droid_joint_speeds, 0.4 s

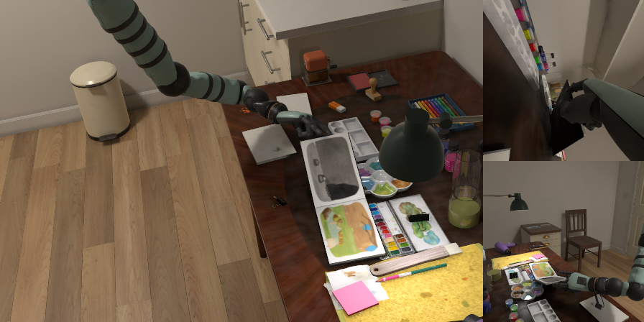R joints -27 17 49 79 -7 -17, 479 -92 61, 7 -80 -60, 83 -29 47, 0, tips 33 78 95, 26 110 121, 5 40 64, -11 37 59, -40 102 103. Torso joints 336. Base. Camera 137 -1585 1130, 7 81 -58, 98 -18 -13

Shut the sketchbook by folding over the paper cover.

[0.03, -0.12, 0.28, -0.02, 0.03, 0.07, 1.00, 0.000, 0.000, 0.000, 0.000, 0.000, 0.000, 0.000, 0.000, 0.000, 0.000, 0.000, 0.000, 0.000, 0.000, 0.000, 0.000, 0.000, 0.000, 0.000]
